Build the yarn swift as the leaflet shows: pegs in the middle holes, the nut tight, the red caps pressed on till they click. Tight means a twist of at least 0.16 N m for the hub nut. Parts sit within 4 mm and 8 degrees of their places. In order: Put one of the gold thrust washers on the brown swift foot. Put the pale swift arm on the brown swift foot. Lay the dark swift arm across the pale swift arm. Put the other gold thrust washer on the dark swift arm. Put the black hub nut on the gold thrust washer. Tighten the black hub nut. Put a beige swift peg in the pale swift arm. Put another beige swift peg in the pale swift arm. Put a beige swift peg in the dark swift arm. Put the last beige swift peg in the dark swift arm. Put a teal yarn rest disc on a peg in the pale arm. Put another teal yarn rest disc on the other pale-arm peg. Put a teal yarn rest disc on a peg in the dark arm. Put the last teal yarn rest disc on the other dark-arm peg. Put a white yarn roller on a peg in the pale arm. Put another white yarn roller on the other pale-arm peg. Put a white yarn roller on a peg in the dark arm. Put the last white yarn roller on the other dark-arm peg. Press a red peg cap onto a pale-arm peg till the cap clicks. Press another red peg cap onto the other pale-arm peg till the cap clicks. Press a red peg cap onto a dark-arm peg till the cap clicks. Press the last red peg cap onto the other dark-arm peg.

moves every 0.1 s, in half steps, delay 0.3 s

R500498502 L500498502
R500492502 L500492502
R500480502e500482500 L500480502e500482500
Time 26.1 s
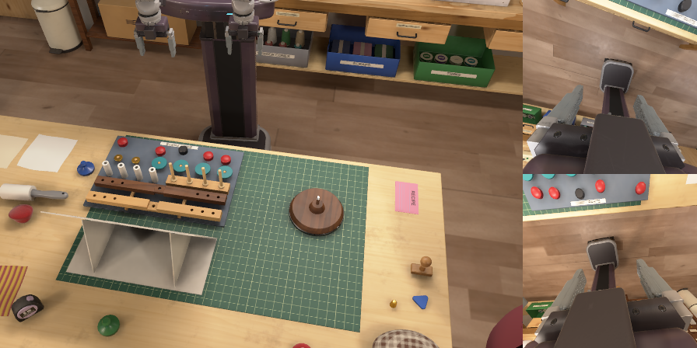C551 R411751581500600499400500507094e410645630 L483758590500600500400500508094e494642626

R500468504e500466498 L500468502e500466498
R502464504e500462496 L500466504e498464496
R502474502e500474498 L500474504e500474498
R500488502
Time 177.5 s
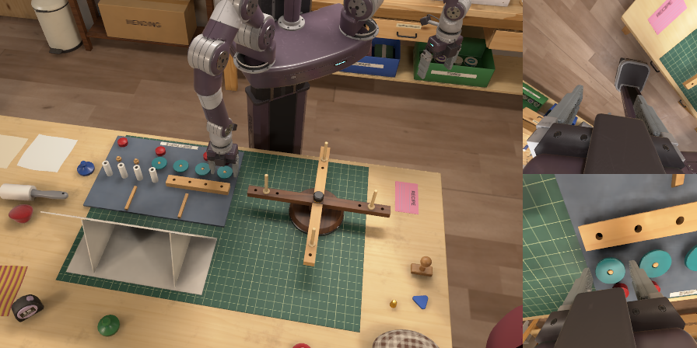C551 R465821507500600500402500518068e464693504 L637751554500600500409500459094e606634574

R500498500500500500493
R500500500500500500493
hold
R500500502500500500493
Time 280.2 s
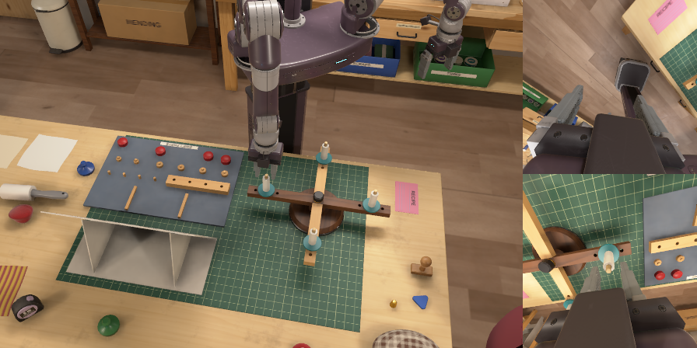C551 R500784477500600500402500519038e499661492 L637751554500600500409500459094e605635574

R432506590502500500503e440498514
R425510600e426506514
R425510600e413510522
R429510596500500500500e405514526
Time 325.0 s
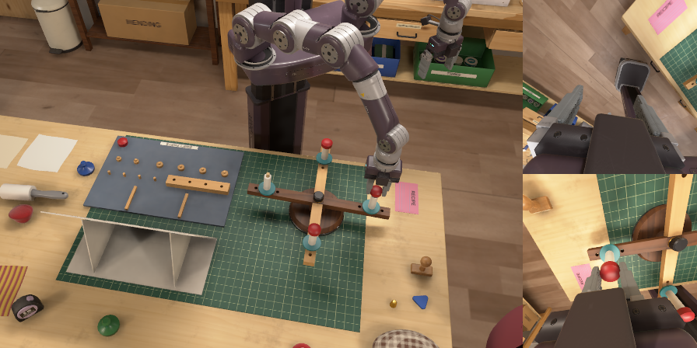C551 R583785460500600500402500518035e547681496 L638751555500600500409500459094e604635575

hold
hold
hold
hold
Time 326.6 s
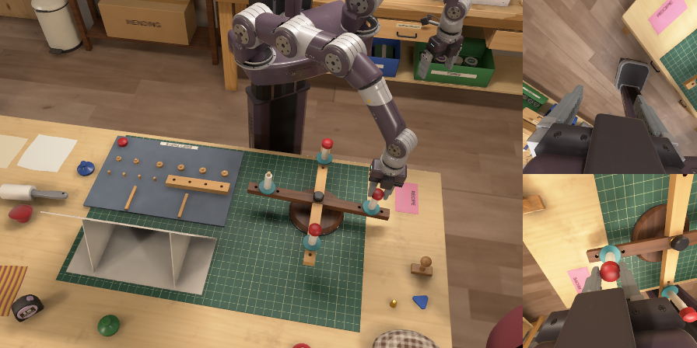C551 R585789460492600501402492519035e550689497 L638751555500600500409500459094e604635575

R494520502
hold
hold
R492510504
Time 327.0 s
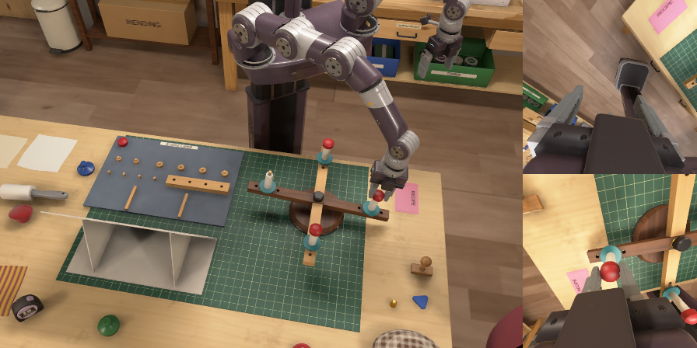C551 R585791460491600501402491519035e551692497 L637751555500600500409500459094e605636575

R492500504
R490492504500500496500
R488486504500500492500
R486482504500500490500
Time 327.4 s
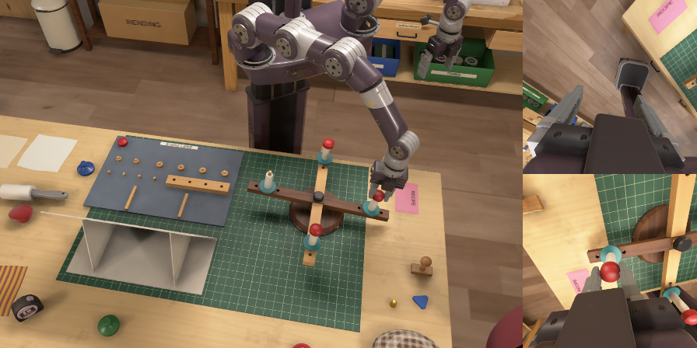C551 R585791460491600501402491519035e551692497 L638751555500600500409500459094e604636575

R486480506498500490500
R488480506498500494500
R492480504500500498500
R494486502
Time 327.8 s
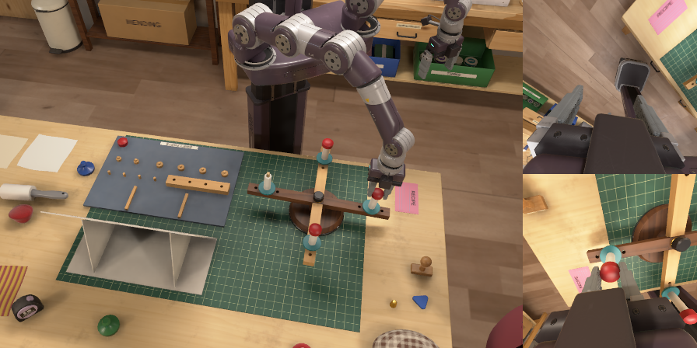C551 R584788460496600501402496519035e548685497 L638751554500600500409500459094e604636575

R496492500
hold
R494496502500500500500
hold
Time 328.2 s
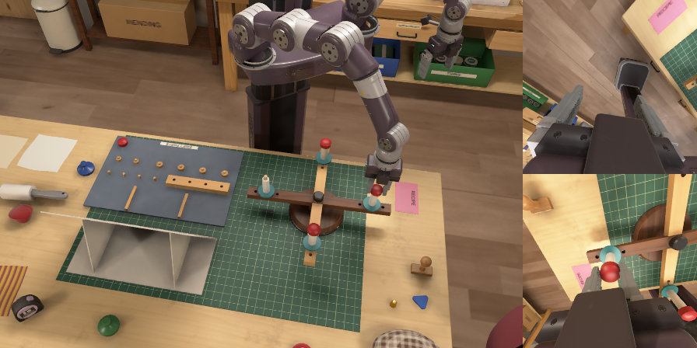C551 R583785460500600500402500519035e547680497 L638751555500600500409500459094e604635575

hold
R496502502
R496506502
R496506502
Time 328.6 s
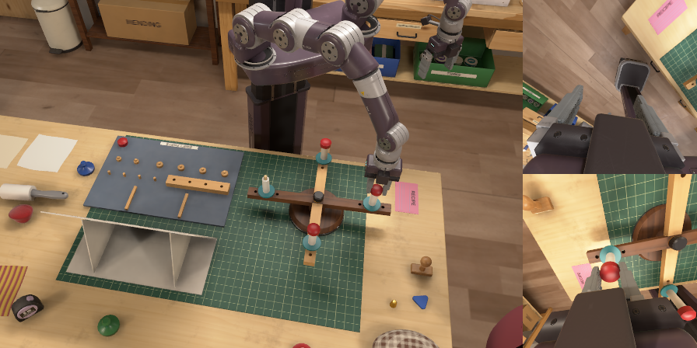C551 R583784460501600500402501519035e547680497 L638751554500600500409500459094e604635575

R496506502500500502517
hold
hold
hold
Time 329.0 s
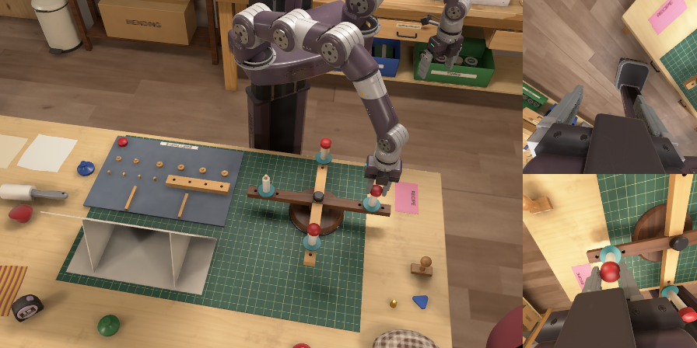C551 R583786460501600500402501519035e547681497 L638751555500600500409500459094e604635575

R498496500
R498490500
R494480500
R482466500
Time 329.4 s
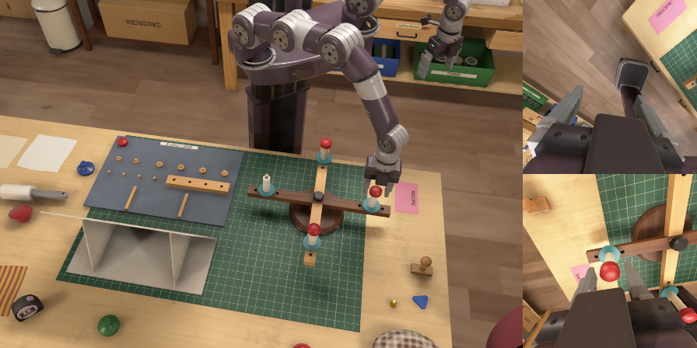C551 R583786460500600500402500519052e547681497 L638751555500600500409500459094e604635575

R466456499
R436460496
R408474494
R384488489
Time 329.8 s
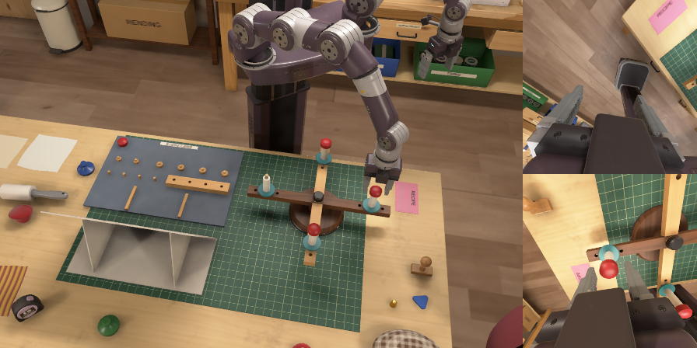C551 R581782460500600500402500519052e546678497 L638751554500600500409500459094e604636575

R372496489
R366504488
R368510489
R368512491
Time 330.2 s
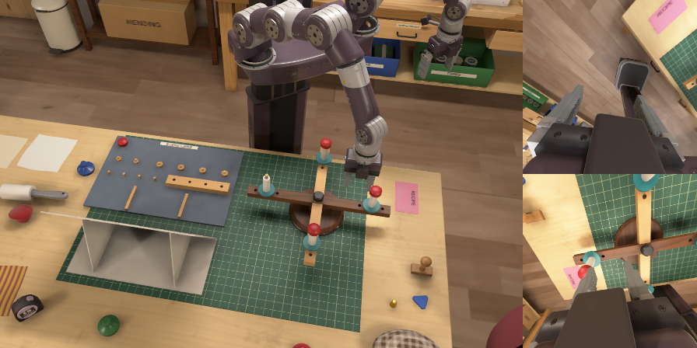C551 R564776458500600499402500519052e536667495 L638751555500600500409500459094e604636575

R366512490
R366512492
R366512494502500500500
R366512500
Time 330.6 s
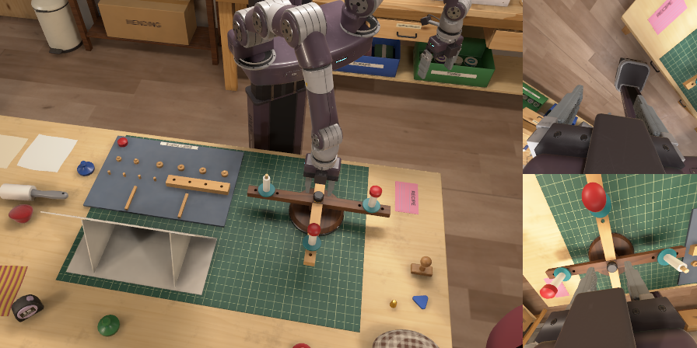C551 R536778455500600499402501519052e520662489 L638751554500600500409500459094e604636575

R368512507
R368514515
R367514519
R371514527
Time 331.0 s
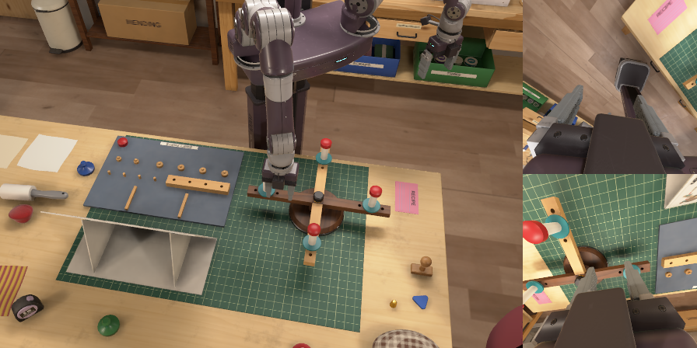C551 R504781454501600500402501519052e497662484 L637751554500600500409500459094e604636575

R373514533
R373512541
R377512547e408508518 Le498500500
R381514553e450504511 Le504496496
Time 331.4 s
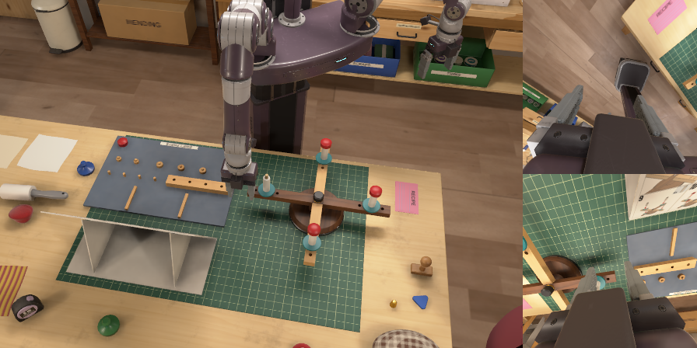C551 R479784457501600500402501519052e483663484 L637751554500600500409500459094e604636575

R382516561500498502500
R386514567
R386512573
R392512579
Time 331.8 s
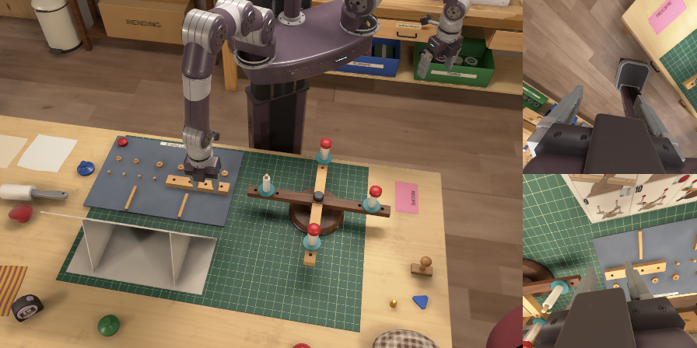C551 R449788468500600500402500518052e458666491 L637751554500600500409500459094e605635574

R396514583
R402514589
R406512594500500502500
R409512598
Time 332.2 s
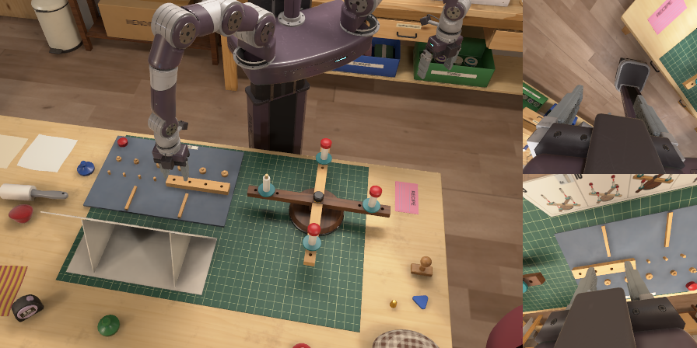C551 R428790482501600500402501518052e445668499 L637751554500600500409500459094e605635574

R411512598
R415512600
R415512602
R415514602
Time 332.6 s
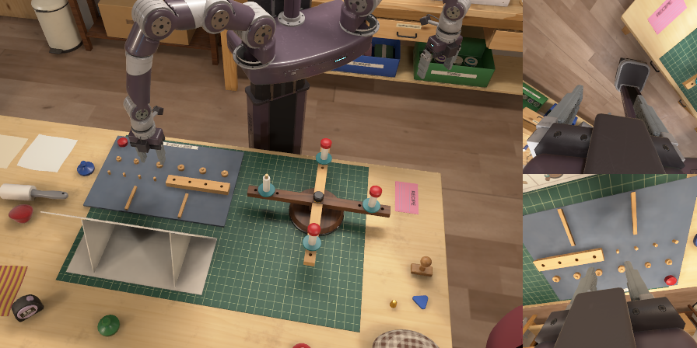C551 R407793501501600499402501517052e430672515 L637751554500600500409500459094e605635574

R415516602
R421518596
R428522586
R442524569
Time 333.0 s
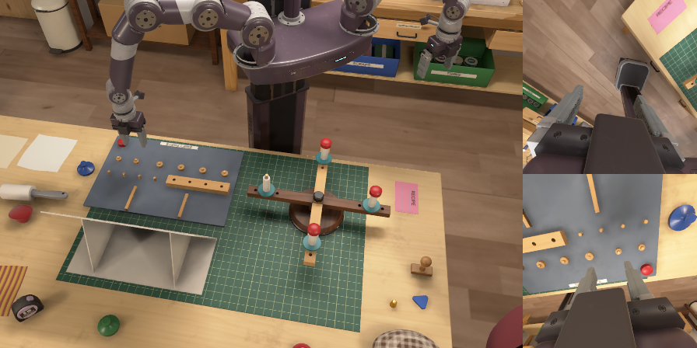C551 R387797525501600499402501518052e419680535 L637751555500600500409500459094e605635574

R457528553
R475532531
R488532516
R496524506
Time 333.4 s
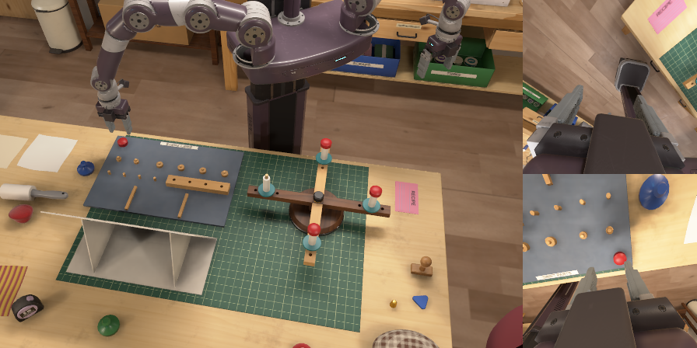C551 R374801541501600500402501518052e415688544 L637750555500600500409500459094e605635574

R500516500
hold
hold
R502498500
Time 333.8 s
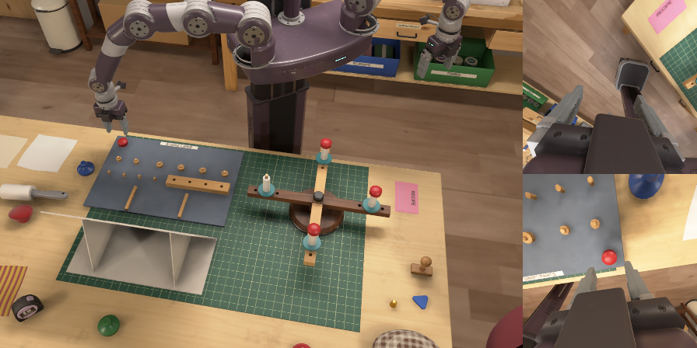C551 R370807545500600500402500518052e413696547 L637750555500600500409500459094e605635574

hold
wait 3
R506498500
hold
hold
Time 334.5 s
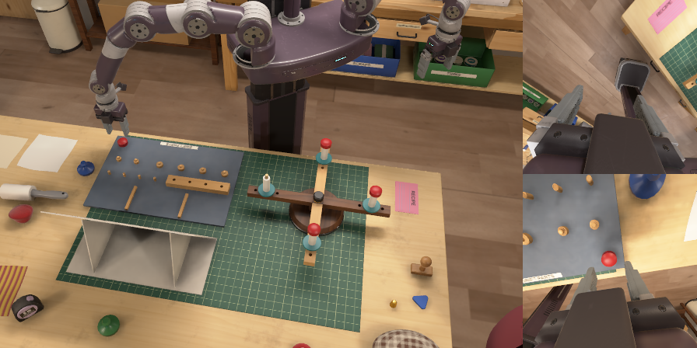C551 R370809545500600500402500518052e413697547 L637751555500600500409500459094e605635574

R502496498
hold
R504498500
R502506500
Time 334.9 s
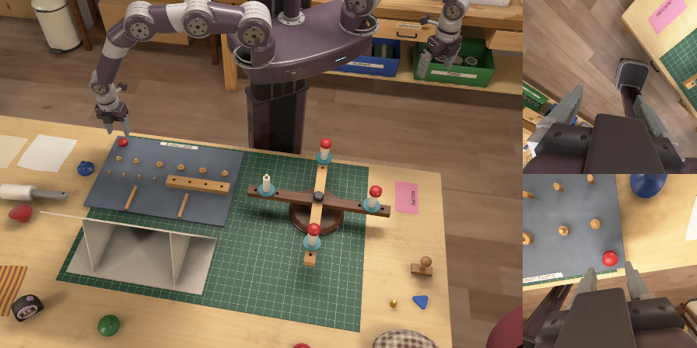C551 R370809545500600500402500518052e413697547 L637751555500600500409500459094e605635574

R500514500
R500530500
R500544500
R500546500
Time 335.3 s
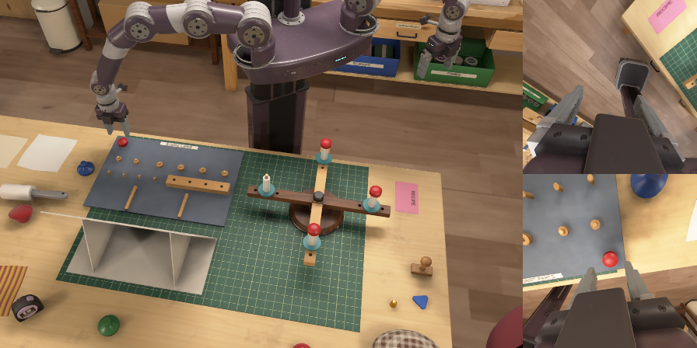C551 R370810545500600500402500518052e413697547 L637751555500600500409500459094e605635574

R502540498
R502528500
R502518500500500500460
R502508500500500500460
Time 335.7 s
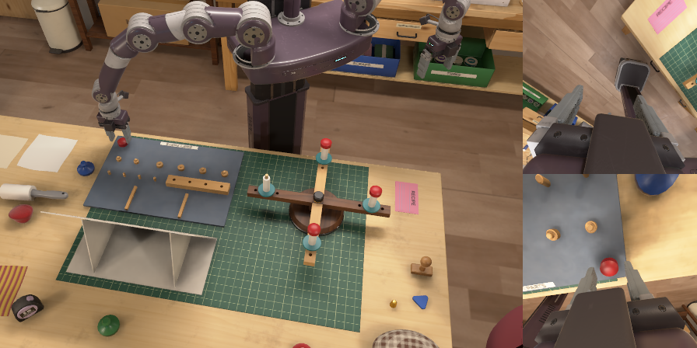C551 R370820545500600500402500518052e413708547 L637750555500600500409500459094e605635574

R502500500500500502460
R502498500500500502490
R502498500500500500490
R502492500500500500490
